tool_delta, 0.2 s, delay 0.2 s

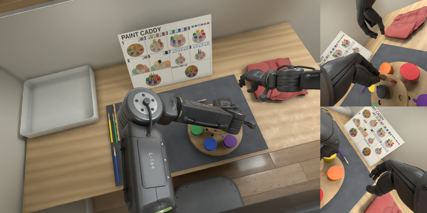R 286 718 382, 0 100 0, -54 0 84, 20, tips 12 23 104, 20 56 106, 6 56 105, -8 33 55, -18 32 50. L 184 744 288, -3 100 1, -12 0 -99, 2, tips 12 -28 105, 19 -39 105, 5 -46 106, -9 -35 49, -18 -34 45. Base. Camera 894, -8 91 40, 100 9 0

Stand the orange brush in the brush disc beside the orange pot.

R500500500500500500501t500500500i500500500r500500499l501500499 L500500500500500500518t500506500i501486501m500491500r500500502l500501502 B500500500
